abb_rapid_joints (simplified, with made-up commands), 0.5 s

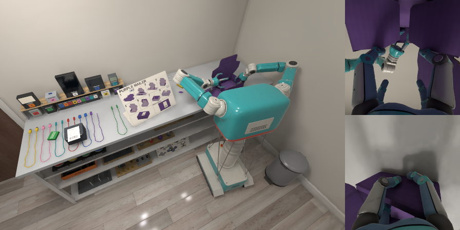R joints 83 74 -76 124 -110 68 107, 490 -247 33, 43 8 -90, -76 57 -31, 14, tips 0 -12 124, 22 0 127, 0 15 125, -23 0 127. L joints 102 50 -109 112 86 26 -38, 451 -42 112, 14 -98 -12, 67 19 -72, 98, tips 0 53 124, 54 0 124, 0 -58 123, -58 0 124. Torso joints 299. Base. Camera -615 736 973, 66 -19 -73, -28 -96 0
T_ROB_R: MoveAbsJ [83.1,73.9,-75.7,123.6,-110.2,67.9,107.3], v10, fine, tool0;
T_ROB_R: g_MoveTo 14.2;
T_ROB_R: Set_thumb [0.0,-12.4,124.1];
T_ROB_R: Set_index [22.3,0.0,127.3];
T_ROB_R: Set_middle [0.0,15.2,125.2];
T_ROB_R: Set_ring [-23.0,0.0,126.7];
T_ROB_L: MoveAbsJ [101.8,49.5,-109.0,111.6,85.7,26.4,-37.5], v10, fine, tool0;
T_ROB_L: g_MoveTo 97.5;
T_ROB_L: Set_thumb [0.0,52.9,123.9];
T_ROB_L: Set_index [54.1,0.0,124.3];
T_ROB_L: Set_middle [0.0,-58.1,123.3];
T_ROB_L: Set_ring [-58.4,0.0,123.7];
Set_torso [298.9];
Set_base [0.0,0.0,0.0];

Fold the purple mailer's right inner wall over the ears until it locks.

T_ROB_R: MoveAbsJ [81.3,74.5,-75.7,124.6,-114.4,64.6,106.4], v20, fine, tool0;
T_ROB_R: g_MoveTo 11.4;
T_ROB_R: Set_thumb [0.0,-12.5,124.6];
T_ROB_R: Set_index [21.7,0.0,127.3];
T_ROB_R: Set_middle [0.0,12.2,124.2];
T_ROB_R: Set_ring [-22.0,0.0,126.7];
T_ROB_L: MoveAbsJ [101.2,49.2,-109.4,111.4,85.5,26.3,-38.0], v20, fine, tool0;
T_ROB_L: g_MoveTo 101.3;
T_ROB_L: Set_thumb [0.0,57.1,123.4];
T_ROB_L: Set_index [68.9,-2.0,121.2];
T_ROB_L: Set_middle [0.0,-57.7,123.4];
T_ROB_L: Set_ring [-58.0,0.0,123.7];
